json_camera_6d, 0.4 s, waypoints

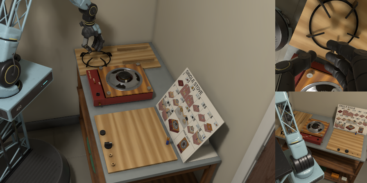R -282 -275 1956, 0 72 69, 74 -47 48, 20, tips 0 -23 176, 30 20 178, 0 21 178, -30 20 178. Base. Camera 1247, 8 -75 -65
{"arm": {"position": [-0.282, -0.275, 1.956], "rotation": [-0.674, -0.511, 0.534, 0.739, -0.468, 0.484], "gripper": 0.020, "thumb": [0.000, -0.023, 0.176], "index": [0.030, 0.020, 0.178], "middle": [0.000, 0.021, 0.178], "ring": [-0.030, 0.020, 0.178]}, "base": [0.000, 0.000, 0.000]}

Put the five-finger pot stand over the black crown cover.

{"arm": {"position": [-0.327, -0.278, 2.006], "rotation": [-0.974, -0.189, 0.128, 0.225, -0.704, 0.673], "gripper": 0.020, "thumb": [0.000, -0.023, 0.176], "index": [0.030, 0.021, 0.178], "middle": [0.000, 0.021, 0.178], "ring": [-0.030, 0.020, 0.178]}, "base": [0.000, 0.000, 0.000]}
